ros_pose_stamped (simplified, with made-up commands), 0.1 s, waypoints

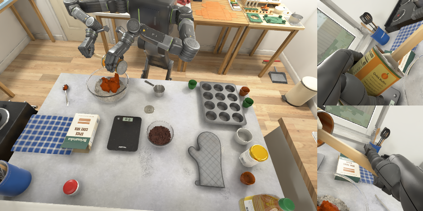R 492 -191 231, 43 27 -86, 90 -7 43, 0, tips 66 97 76, 23 44 59, 6 45 53, -13 42 47, -28 38 46. L 533 -2 284, 38 3 -93, -86 38 -34, 59, tips 17 -10 124, 20 -85 125, 3 -81 126, -12 -83 121, -27 -86 109. Base. Camera 1067 416 865, -55 -17 -82, -35 94 4
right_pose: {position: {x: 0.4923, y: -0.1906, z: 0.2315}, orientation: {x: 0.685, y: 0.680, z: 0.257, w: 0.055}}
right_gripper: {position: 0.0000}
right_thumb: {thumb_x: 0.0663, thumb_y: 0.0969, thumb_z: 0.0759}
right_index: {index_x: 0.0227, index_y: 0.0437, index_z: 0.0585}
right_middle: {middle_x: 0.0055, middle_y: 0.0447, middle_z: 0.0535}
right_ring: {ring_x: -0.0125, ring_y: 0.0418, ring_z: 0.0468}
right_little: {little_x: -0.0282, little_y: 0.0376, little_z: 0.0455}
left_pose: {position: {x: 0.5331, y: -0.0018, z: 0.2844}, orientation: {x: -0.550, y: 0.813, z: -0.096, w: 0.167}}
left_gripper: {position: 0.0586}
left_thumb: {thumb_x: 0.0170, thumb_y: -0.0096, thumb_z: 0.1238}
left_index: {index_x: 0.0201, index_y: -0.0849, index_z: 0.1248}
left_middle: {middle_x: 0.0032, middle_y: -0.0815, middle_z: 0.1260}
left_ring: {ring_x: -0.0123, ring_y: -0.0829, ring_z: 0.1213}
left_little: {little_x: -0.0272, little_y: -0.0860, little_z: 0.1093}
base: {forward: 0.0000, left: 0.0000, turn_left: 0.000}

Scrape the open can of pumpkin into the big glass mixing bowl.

right_pose: {position: {x: 0.4796, y: -0.2355, z: 0.2283}, orientation: {x: 0.690, y: 0.676, z: 0.251, w: 0.065}}
right_thumb: {thumb_x: 0.0643, thumb_y: 0.0952, thumb_z: 0.0794}
right_index: {index_x: 0.0233, index_y: 0.0451, index_z: 0.0565}
right_middle: {middle_x: 0.0055, middle_y: 0.0467, middle_z: 0.0532}
right_ring: {ring_x: -0.0125, ring_y: 0.0432, ring_z: 0.0467}
right_little: {little_x: -0.0281, little_y: 0.0379, little_z: 0.0450}
left_pose: {position: {x: 0.5333, y: -0.0017, z: 0.2830}, orientation: {x: -0.549, y: 0.814, z: -0.094, w: 0.166}}
left_gripper: {position: 0.0441}
left_thumb: {thumb_x: 0.0185, thumb_y: -0.0498, thumb_z: 0.1148}
left_index: {index_x: 0.0200, index_y: -0.0609, index_z: 0.1224}
left_middle: {middle_x: 0.0038, middle_y: -0.0697, middle_z: 0.1234}
left_ring: {ring_x: -0.0128, ring_y: -0.0789, ring_z: 0.1217}
left_little: {little_x: -0.0279, little_y: -0.0844, little_z: 0.1100}
base: {forward: 0.0000, left: -0.0001, turn_left: 0.000}
